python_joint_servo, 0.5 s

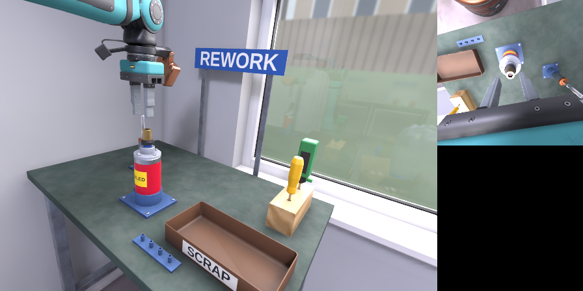R joints -41 2 88 0 90 16, 531 402 1053, 1 0 -100, -42 91 0, 38. Camera 415 -178 1168, 49 81 -32, 87 -49 9
arm.servo_j([-0.710, 0.037, 1.532, -0.006, 1.567, 0.280])
arm.gripper.move(0.038)

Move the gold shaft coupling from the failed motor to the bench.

arm.servo_j([-0.702, 0.049, 1.618, -0.006, 1.470, 0.274])
